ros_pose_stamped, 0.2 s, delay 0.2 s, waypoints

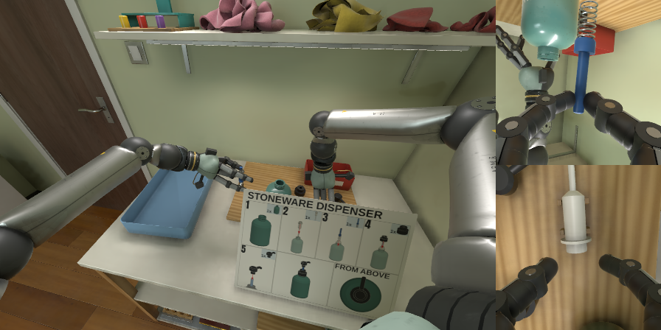R 486 -458 92, -11 -18 -98, -86 52 0, 36, tips 0 -28 145, 23 102 129, 0 26 147, -23 100 132. L 609 -172 220, -3 -90 -43, 100 -3 -1, 5, tips 0 13 144, 23 -78 145, 0 -9 146, -23 -82 144. Base. Head -20 38. Camera 137 -32 625, 74 -27 -62, -34 -94 0
right_pose: {position: {x: 0.4856, y: -0.4579, z: 0.0921}, orientation: {x: 0.489, y: -0.866, z: 0.051, w: 0.092}}
right_gripper: {position: 0.0364}
right_thumb: {thumb_x: 0.0000, thumb_y: -0.0278, thumb_z: 0.1452}
right_index: {index_x: 0.0230, index_y: 0.1022, index_z: 0.1292}
right_middle: {middle_x: 0.0000, middle_y: 0.0263, middle_z: 0.1470}
right_ring: {ring_x: -0.0230, ring_y: 0.0996, ring_z: 0.1319}
left_pose: {position: {x: 0.6094, y: -0.1720, z: 0.2199}, orientation: {x: 0.607, y: 0.590, z: -0.385, w: 0.368}}
left_gripper: {position: 0.0049}
left_thumb: {thumb_x: 0.0000, thumb_y: 0.0132, thumb_z: 0.1444}
left_index: {index_x: 0.0230, index_y: -0.0779, index_z: 0.1448}
left_middle: {middle_x: 0.0000, middle_y: -0.0095, middle_z: 0.1463}
left_ring: {ring_x: -0.0230, ring_y: -0.0820, ring_z: 0.1437}
base: {forward: 0.0000, left: 0.0000, turn_left: 0.000}
head: {pan: -0.350, tilt: 0.659}

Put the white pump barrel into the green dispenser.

right_pose: {position: {x: 0.4820, y: -0.4623, z: 0.0635}, orientation: {x: 0.487, y: -0.868, z: 0.051, w: 0.085}}
right_gripper: {position: 0.0372}
right_thumb: {thumb_x: 0.0000, thumb_y: -0.0284, thumb_z: 0.1451}
right_index: {index_x: 0.0230, index_y: 0.1023, index_z: 0.1291}
right_middle: {middle_x: 0.0000, middle_y: 0.0264, middle_z: 0.1470}
right_ring: {ring_x: -0.0230, ring_y: 0.1031, ring_z: 0.1285}
left_pose: {position: {x: 0.6099, y: -0.1721, z: 0.2199}, orientation: {x: 0.605, y: 0.592, z: -0.383, w: 0.370}}
left_gripper: {position: 0.0000}
left_thumb: {thumb_x: 0.0000, thumb_y: 0.0055, thumb_z: 0.1416}
left_index: {index_x: 0.0230, index_y: -0.0780, index_z: 0.1447}
left_middle: {middle_x: 0.0000, middle_y: 0.0033, middle_z: 0.1414}
left_ring: {ring_x: -0.0230, ring_y: -0.0816, ring_z: 0.1438}
base: {forward: 0.0000, left: 0.0001, turn_left: 0.000}
head: {pan: -0.347, tilt: 0.661}
